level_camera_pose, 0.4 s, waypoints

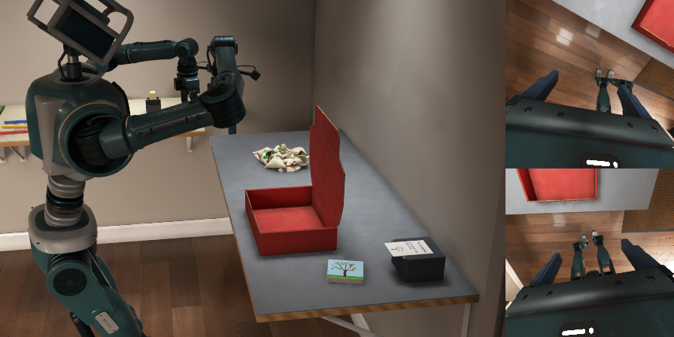R -78 590 1780, 0 100 0, 34 0 -94, 110. L -214 676 2166, 0 100 0, 34 0 -94, 110. Base. Camera 996, 0 38 93, 100 1 0
R480647695500600500534500406110 L447669791500600500534500406110 B500500500

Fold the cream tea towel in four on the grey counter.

R480648695 B527562489
